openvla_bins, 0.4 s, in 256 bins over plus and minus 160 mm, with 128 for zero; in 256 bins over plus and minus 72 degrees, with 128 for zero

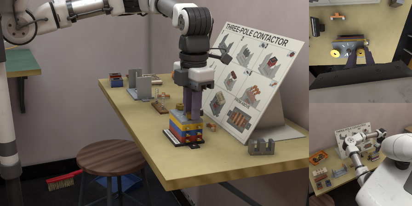R 93 24 986, 0 95 32, 48 28 -83, 24. Base. Camera 424, 0 -95 -32

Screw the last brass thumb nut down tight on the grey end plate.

128 128 128 128 210 155 33 128 128 128
